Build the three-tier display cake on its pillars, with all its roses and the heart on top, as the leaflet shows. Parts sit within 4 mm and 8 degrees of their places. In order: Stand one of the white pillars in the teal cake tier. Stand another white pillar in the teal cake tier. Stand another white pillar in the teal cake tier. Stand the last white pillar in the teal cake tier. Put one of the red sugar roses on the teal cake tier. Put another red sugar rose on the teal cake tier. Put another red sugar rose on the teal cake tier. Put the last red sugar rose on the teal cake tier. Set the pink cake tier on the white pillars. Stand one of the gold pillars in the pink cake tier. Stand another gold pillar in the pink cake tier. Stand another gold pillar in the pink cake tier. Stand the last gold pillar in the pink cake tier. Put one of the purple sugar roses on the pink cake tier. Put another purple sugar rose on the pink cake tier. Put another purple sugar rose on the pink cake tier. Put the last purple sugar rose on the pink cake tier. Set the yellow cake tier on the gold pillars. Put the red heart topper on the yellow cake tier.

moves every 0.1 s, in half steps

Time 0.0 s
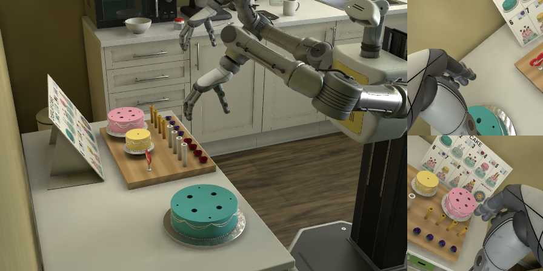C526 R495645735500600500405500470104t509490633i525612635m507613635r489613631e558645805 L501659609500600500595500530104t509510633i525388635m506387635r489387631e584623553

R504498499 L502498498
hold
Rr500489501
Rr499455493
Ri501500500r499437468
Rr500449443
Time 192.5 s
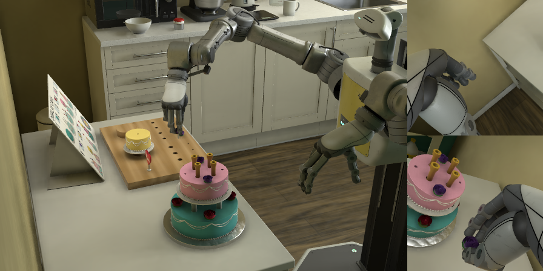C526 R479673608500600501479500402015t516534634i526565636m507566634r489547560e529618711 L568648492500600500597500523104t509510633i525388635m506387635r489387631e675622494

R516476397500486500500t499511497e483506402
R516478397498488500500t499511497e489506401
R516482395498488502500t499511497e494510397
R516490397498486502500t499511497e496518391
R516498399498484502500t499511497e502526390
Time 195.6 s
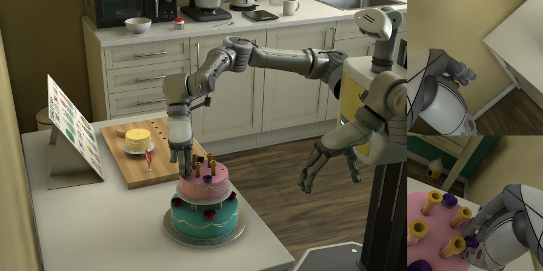C526 R485684567500600500504500400015t516534634i526565636m507566635r489547560e526632669 L568648493500600500597500523104t509510633i525388635m506387635r489387631e675621494

Rt497510497
Rt497510497
Rt498505499i499497499m500498500
Rt500499500i500500501m500499500
R502502502i500501500m500501500
hold
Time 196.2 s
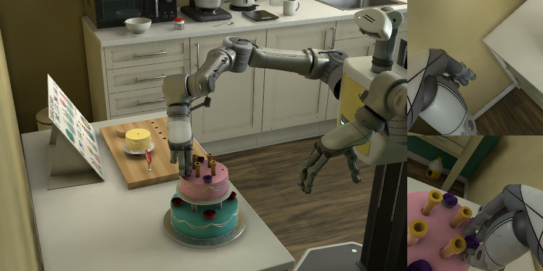C526 R485685567500600500504500400018t516532634i526566636m507567635r489547560e526632668 L568648492500600500597500523104t509510633i525388635m506387635r489387631e675621494

Rt500500499i500501500m500502500
Rt500499500i500501500
Rt499496500i500505500m500505500
Rt499491500i500512499m500508500r500498505
R502490504t499493500i499513499
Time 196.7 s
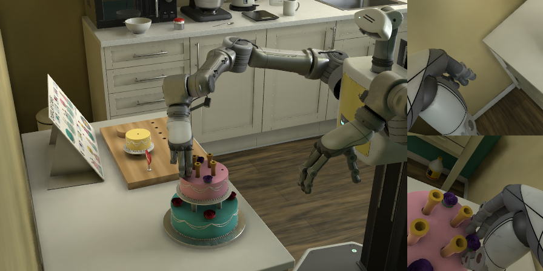C526 R485685567500600500504500400032t515526634i526574636m507574635r489545563e526632668 L568648493500600500597500523104t509510633i525388635m506387635r489387631e675621494

R502474504t500497500i499511498r500499506e505486488
R503454506i500501500r500499506
R503438510500502500500i500497500r500499505
R501436532500506500500i500496501
R498444566500508500500r500499502e499464556
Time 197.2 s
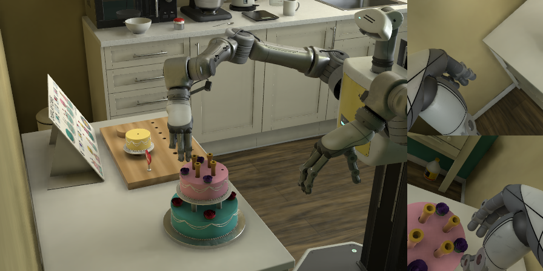C526 R485672572499600500501500400035t514525634i525577635m507576635r489544570e527625671 L568649492500600500597500523104t509510633i525388635m506387635r489387631e675622494

R495464592500508498500e496470582
R494488604500508498500e495484594
R494510606500508500500e497496598
R494522604500506500500e501504597
R496528604500506498500e503508591
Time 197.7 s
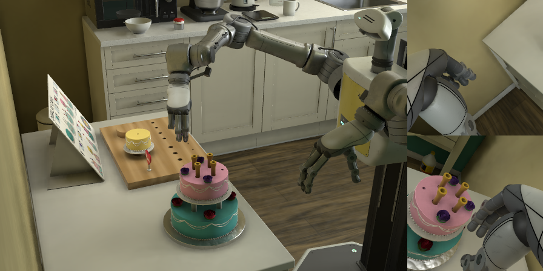C526 R483672599499600500494500400035t514525634i525576635m507576635r489543571e526620698 L568648493500600500597500523104t509510633i525388635m506387635r489387631e675622494

R496532602500506498500e506514587
R494534602500506498500e510514581
R494534602500506498500
R494532600500506500500
R494534600502506500500
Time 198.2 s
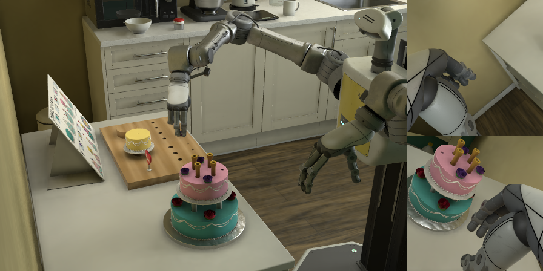C526 R481682626500600499488499401035t514525634i525576635m507576635r489543571e530624723 L568648493500600500597500523104t509510633i525388635m506387635r489387631e675622494

R494534600502506498500e524514569
R496534600500506498500e526512565
R496534602500506500500
R494532602500508500500
R494534600502508500500
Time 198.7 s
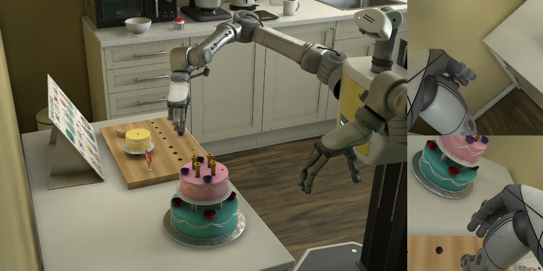C526 R479691654500600499481499402035t514525634i525576635m507576635r489543571e539628742 L568648493500600500597500523104t509510633i525388635m506387635r489387631e676622494

R494534600502506500500e531514551
R494534600500506498500e532514547
R494534600e530516543
R495536598500504500500
R495536598502506500500
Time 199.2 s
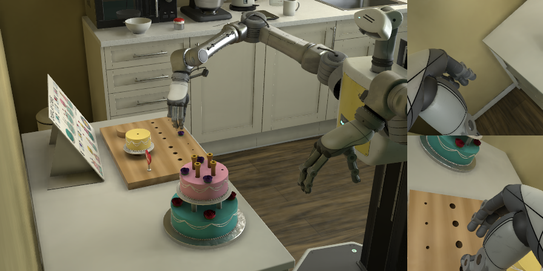C526 R477701681500600499476499403035t514525634i525576635m507576635r489543571e548632756 L568648493500600500597500523104t509510633i525388635m506387635r489387631e675622494

R495540598502506500500
R495544596500504500500
R496544586500504500500e520516522
R497544570500506500500e511512513
R497538548502506500500
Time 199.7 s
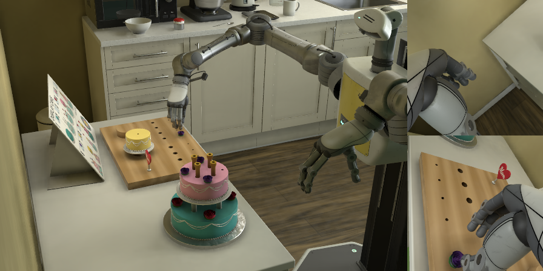C526 R476713703500600499471499404035t514525634i525576635m507576635r489543571e555637764 L568648493500600500597500523104t509510633i525388635m506387635r489387631e675622494

R500532526502504500500
R501518510
R502508502500502500500
R502500500
hold
hold
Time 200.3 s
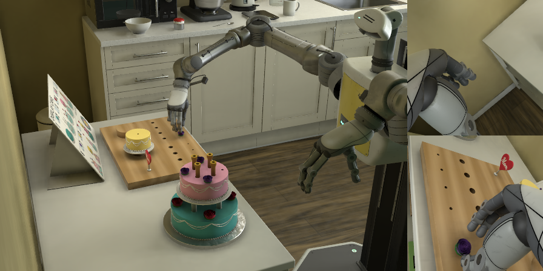C526 R476717705500600500470500405035t514525634i525576635m507576635r489543571e555639765 L568648493500600500597500523104t509510633i525388635m506387635r489387631e675622494

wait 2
R502498498
hold
R500498498
R500498500
hold
R502500502t500501500i500498500m500499500
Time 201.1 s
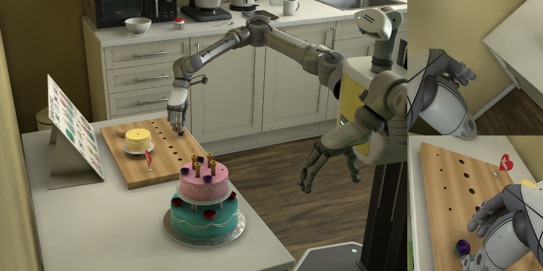C526 R475717705500600500470500405035t514525634i525576635m507576635r489543571e555639765 L568648493500600500597500523104t509510633i525388635m506387635r489387631e675622494

R504510500t501504500i500495500m500495500
R504522500
R504526502t501504500i500495500m500495500
R502522502t500503500i500495500m500495500
Rt500503500i500495500m500495500
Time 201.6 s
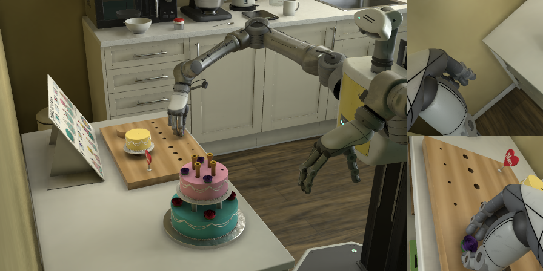C526 R476722705500600500470500405023t515530634i525569636m507569635r489543571e554641764 L568648493500600500597500523104t509510633i525388635m506387635r489387631e675622494

R502502500t500503500i500495500m500495500
Rt500499500i500499500m500499500
Rt500505499i500498499m500499499r500500499
Rt501511497i499496498m500497498r500500497
Rt501513497i499495498m500495498
